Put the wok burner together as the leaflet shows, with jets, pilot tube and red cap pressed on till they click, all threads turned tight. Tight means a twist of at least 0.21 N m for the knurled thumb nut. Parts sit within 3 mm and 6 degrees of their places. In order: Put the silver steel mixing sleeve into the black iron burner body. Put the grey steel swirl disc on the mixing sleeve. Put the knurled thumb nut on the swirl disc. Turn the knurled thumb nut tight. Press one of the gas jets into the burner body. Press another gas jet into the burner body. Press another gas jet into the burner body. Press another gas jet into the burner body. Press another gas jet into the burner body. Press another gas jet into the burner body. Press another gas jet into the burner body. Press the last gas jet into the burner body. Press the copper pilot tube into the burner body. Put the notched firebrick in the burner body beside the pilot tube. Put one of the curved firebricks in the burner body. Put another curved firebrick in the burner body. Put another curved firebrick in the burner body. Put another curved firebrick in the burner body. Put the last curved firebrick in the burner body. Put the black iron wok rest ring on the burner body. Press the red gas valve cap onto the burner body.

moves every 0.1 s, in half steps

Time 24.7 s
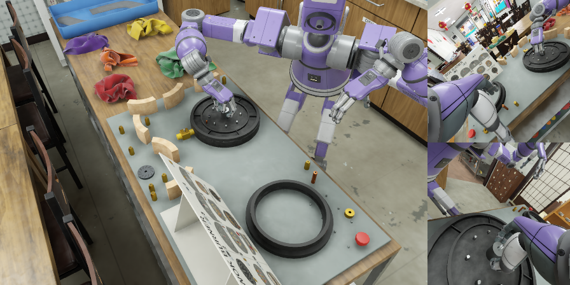C546 R501722504503600499584497445036t515521624i524573626m506572625r489542558e472678587 L595679451500600500594500534096t515512623i521394624m504394625r487393622e673681450

R488448490500508500500t500495500i500505499m500506500r501499506
R476448480502518500500t500491500i500508499m500509500r501499505
R466462470502526500500t500485501i500514500m500515501
R458480464500534500500t500485500i500514500m500514500
R454492462500538502500
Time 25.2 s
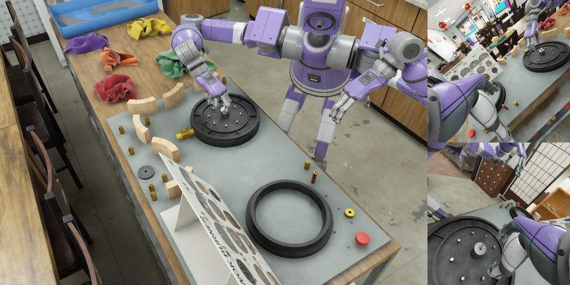C546 R494711497503600499572497431065t515507625i524587625m507587626r490540565e471680584 L595679451500600500594500534096t515512623i521394624m504394625r487393622e673681450

R454496460500538502500e492508484
R454498460500538502500e494506482
R454500462500536502500
R454502462500538502500
R454500460500538502500r500500501
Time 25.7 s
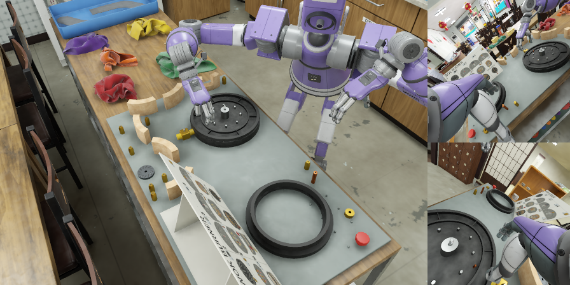C546 R481711486502600499543499410074t515502624i524591625m507591625r490540565e469683578 L595679451500600500594500534096t515512623i521394624m504394625r487393622e673681451

R454500460500538502500
R454500460500538502500
R454500462500536502500
R454500462500536502500
R454500462500536502500e496508468
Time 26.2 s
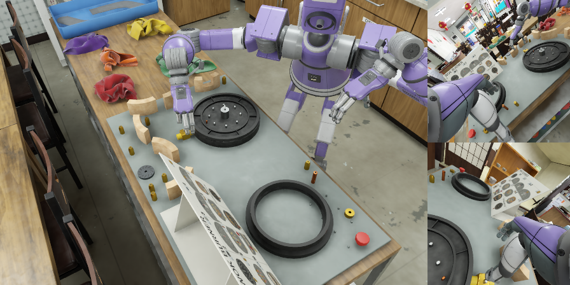C546 R469711475501600500508499400074t515502624i524591625m507591625r490540566e468687569 L595679451500600500594500534096t515512623i521394624m504394625r487393622e673681451

R454500460500538502500e496506464
R456500462500538500500e496506460
R454500460500536500500
R446500456502530502500
R440500449500522502500
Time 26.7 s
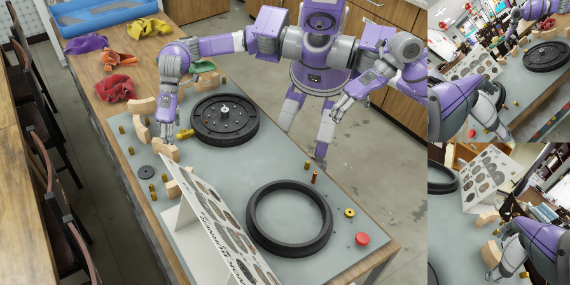C546 R455711463501600500474500403074t515502624i524591625m507591625r490540566e467689556 L595679451500600500594500534096t515512623i521394624m504394625r487393622e673681450

R433502439500512502500
R423504433
R423518433
R431534439
R448548458
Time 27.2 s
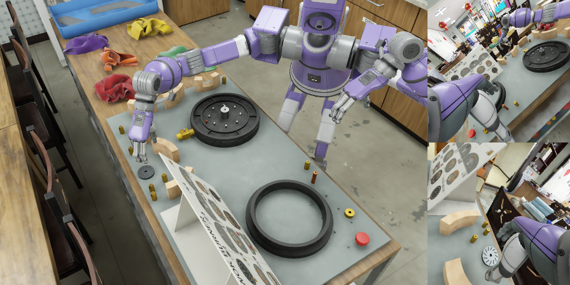C546 R436715446501600501469501405074t515502624i524591625m507591625r490540566e472689533 L595679451500600500594500534096t515512623i521394624m504394625r487393622e673681450

R470554476
R486544490
R494530496
R498518498
R500512500
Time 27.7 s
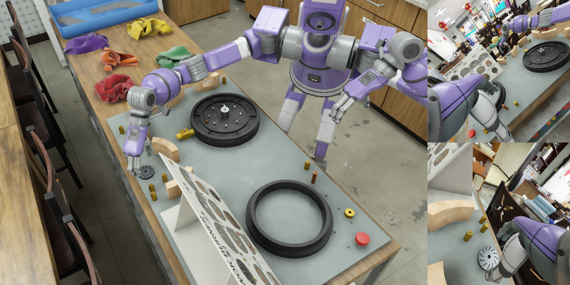C546 R432725443500600500469500405074t515502624i524591625m507591625r490540566e474692528 L595679451500600500594500534096t515512623i521394624m504394625r487393622e673681450

hold
R500502500
hold
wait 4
R500514500
R500526502
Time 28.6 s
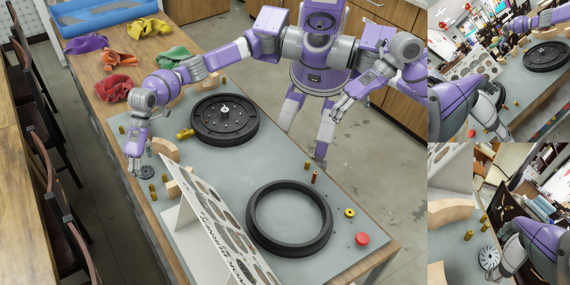C546 R432727443500600500469500405074t515502624i524591625m507591625r490540566e474693529 L595679451500600500594500534096t515512623i521394624m504394625r487393622e673681450

R500530502
R500526500e500506506
R500516500
hold
R500500500
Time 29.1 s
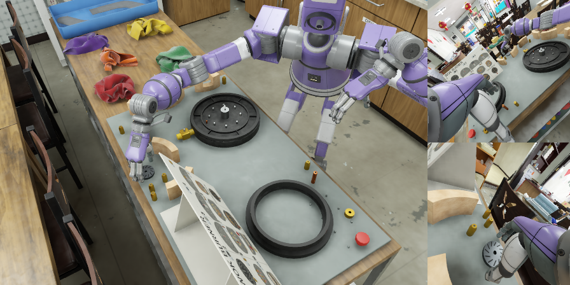C546 R432732443500600500469500405074t515502624i524591625m507591625r490540566e474695530 L595679451500600500594500534096t515512623i521394624m504394625r487393622e673681450

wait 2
R500504500498502498500
R500510500
R500512500
R500512498
R500512500
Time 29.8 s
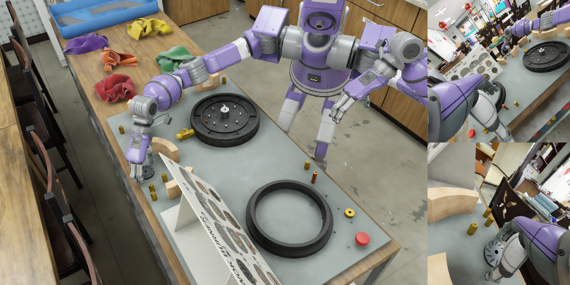C546 R432734443501600499469500405074t515502624i524591625m507591625r490540566e474696530 L595679451500600500594500534096t515512623i521394624m504394625r487393622e673681450

R500512500
R500512500
R500500500m500501501
hold
hold
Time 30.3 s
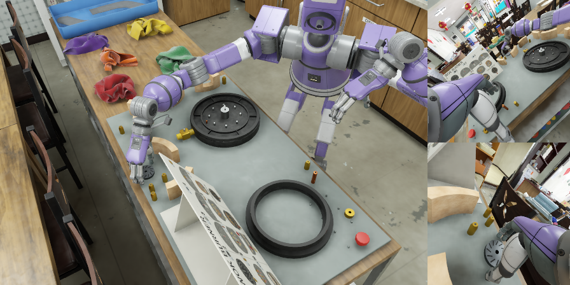C546 R432735443501600499469500405074t515502624i524591625m506591625r490540566e474696530 L595679451500600500594500534096t515512623i521394624m504394625r487393622e673681450

hold
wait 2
Rt500507500i500493500m500495500
R500504500t500513500i500487500m500489500
Rt500514500i500486500m500488500
R500504502t500505500i500494500m500488500
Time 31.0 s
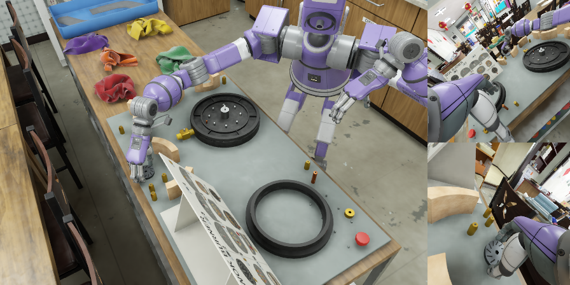C546 R432734442500600499469499405056t515512624i524580625m507586625r490540566e474696530 L595679451500600500594500534096t515512623i521394624m504394625r487393622e673681450

Rt500499500i500500501m499500500
Rt500505500i499497500m500501500r500500499
Rt501511499i499494499m500499499r500500497
Rt501514499i499492499m500495499
Ri500494499r500500497
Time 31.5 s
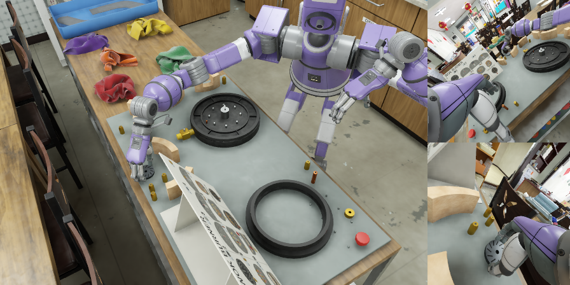C546 R432735443501600499469500405051t515514624i524579625m506580624r490540564e474696530 L595679451500600500594500534096t515512623i521394624m504394625r487393622e673681450

Rt500515498i499491499m500494499r500500497
Rt500515498i499490499m500496500r500500497
Rr500500497
Ri499489499r500500497
hold
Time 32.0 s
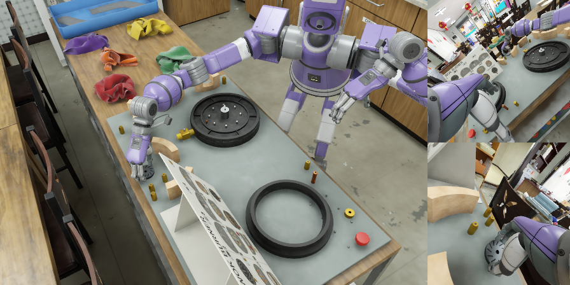C546 R432735443501600500468500405049t515514624i524579625m506578625r490540559e474696530 L595679451500600500594500534096t515512623i521394624m504394625r487393622e673681450

R500500500t501515498r500501497
R500484500
R500460500500498500500
R504428502500488500500i499490499m500496499r499501499
R510408506500478500500
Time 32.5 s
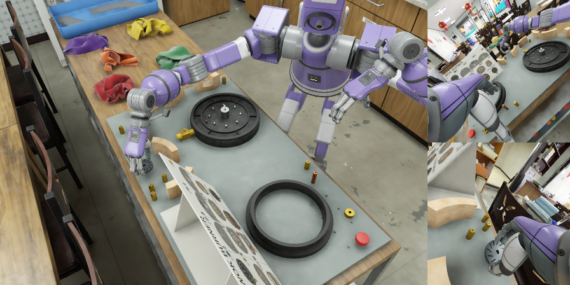C546 R433724443501600500475500403049t515515624i524579626m506579625r490542557e473693529 L595679451500600500594500534096t515512623i521394624m504394625r487393622e673681450

R520400514500470500500
R530408526500466500500r500501499
R548428542500462500500
R566450557500460500500
R575478565500462500500e479508574
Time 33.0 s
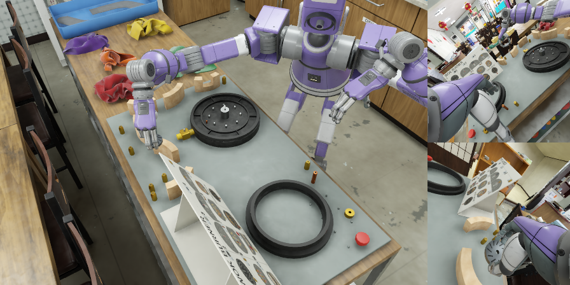C546 R445704454500600499508499400049t515515624i524578626m506579625r490543555e470687536 L595679451500600500594500534096t515512623i521394624m504394625r487393622e673681450

R579492567500462500500
R581500569502462498500
R581502571502462498500
R581502569502462498500
R581500569502462498500
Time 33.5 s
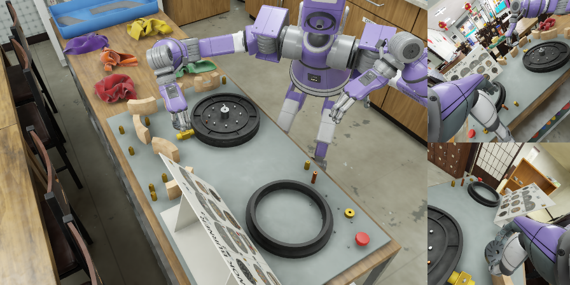C546 R467704473499600500543500410049t515515624i524578626m506579625r490543555e467689556 L595679451500600500594500534096t515512623i521394624m504394625r487393622e673681450

R581500569502462498500
R581502569502462496500
R581502569502462496500
R579500567500462498500
R579502567500462498500
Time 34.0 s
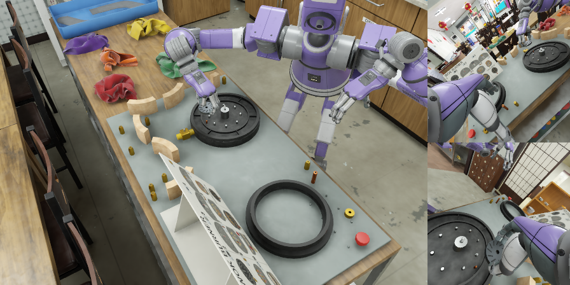C546 R488704492499600499572500430049t515515624i524578626m506579625r490543555e468686572 L595679451500600500594500534096t515512623i521394624m504394625r487393622e673681450

R579506567502464498500
R568514557502472498500
R552522542502480498500
R532524526
R514522512500496498500
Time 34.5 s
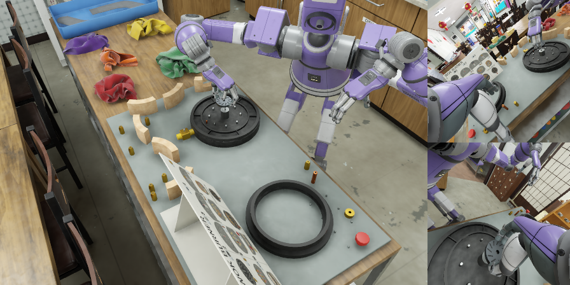C546 R502709504499600500584501445049t515515624i524578626m506579625r490543555e471680584 L595679451500600500594500534096t515512623i521394624m504394625r487393622e673681450

R504516504
R500512500
hold
hold
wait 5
R500500500
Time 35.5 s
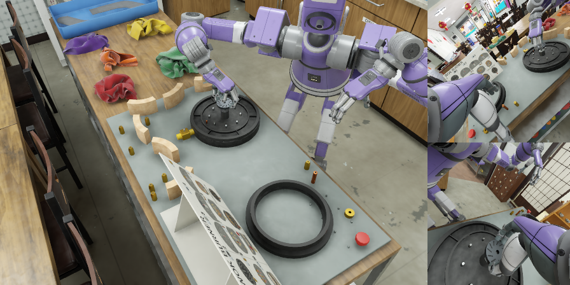C546 R502711504500600500584500446049t515515624i524578626m506579625r490543555e471679585 L595679451500600500594500534096t515512623i521394624m504394625r487393622e673681450

R500504500500500496500
R500508502
R500510502
R502510502
R500510500
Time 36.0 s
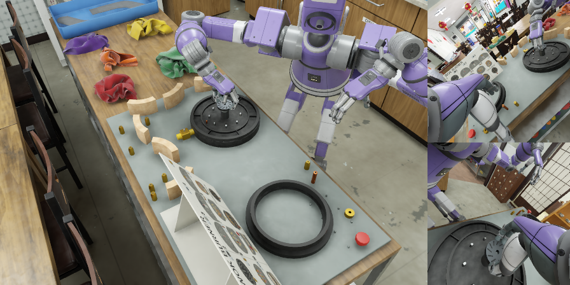C546 R502714504502600500584499446049t515515624i524578626m506579625r490543555e472678586 L595679451500600500594500534096t515512623i521394624m504394625r487393622e673681450

R500510500
R500510500
R500510500
R500510500
R500510500
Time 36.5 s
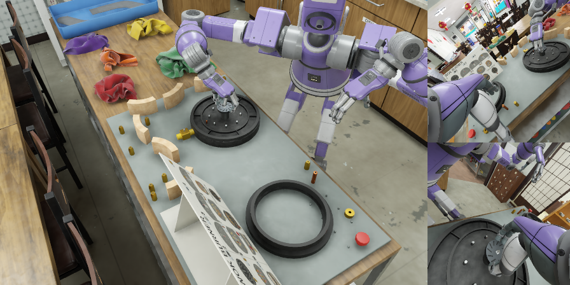C546 R502717504502600500584499446049t515515624i524578626m506579625r490543555e472678587 L595679451500600500594500534096t515512623i521394624m504394625r487393622e673681450

R500510500498500500500
R500508500t503515498
hold
hold
R500500500
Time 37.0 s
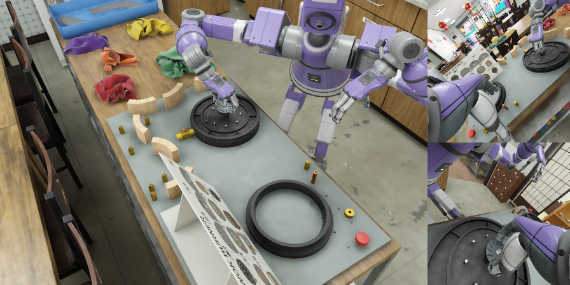C546 R502718504502600499584498446049t516515624i524578626m506578625r490543555e472677587 L595679451500600500594500534096t515512623i521394624m504394625r487393622e673681450

hold
hold
Rt500515498
hold
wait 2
Lr500504501
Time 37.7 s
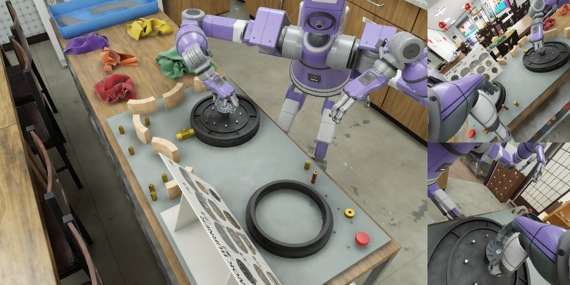C546 R502718504502600499584498446049t515515624i524578626m506579625r490543555e472677587 L595679451500600500594500534096t515512623i521394624m504394625r487393622e673681450

Li501500500m501500500r500524499
Li502500500m502500500r501558481
Lr502561455
Li502500500r503540449
hold
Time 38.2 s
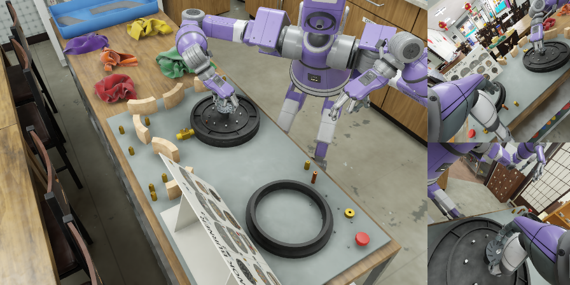C546 R502718504502600499584498446049t515515624i524578626m506579625r490543555e472677587 L595679451500600500594500534096t515512623i523395624m506394625r490460576e673681450

Lr501501484
hold
Rt501510499i499493499m500497499 L500502496t500496501i500507501m500504500r500500497
R500502500t500502500i500498500m500499500 L500510480t500491501i500512501m500509500
Rt500499500i500501500m500501500 L498520462t500489501i500514501m500512500
